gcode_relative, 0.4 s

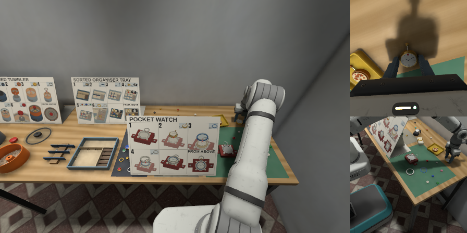R 672 -316 20, -1 0 -100, -30 -95 0, 46. Base. Camera 6 146 716, 72 -3 -69, -5 -100 0

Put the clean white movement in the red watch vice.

G91 G1 X0.2 Y0.0 Z5.6 A0.0 B0.0 C0.0 S36.3
